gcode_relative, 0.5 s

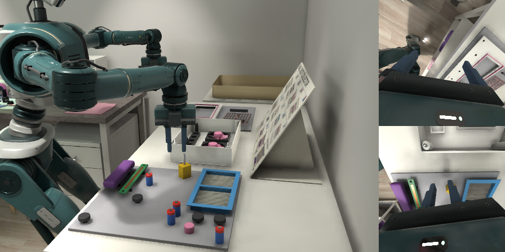R 423 -290 82, 1 0 -100, 99 -13 1, 29. L 388 356 133, 0 -1 -100, 100 -3 0, 110. Base. Camera 345 -1228 462, 12 94 -32, 99 -13 -2

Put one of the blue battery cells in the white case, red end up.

T1 G91 G1 X-71.0 Y-65.2 Z-11.1 A-0.3 B-0.3 C-15.2 S29.3
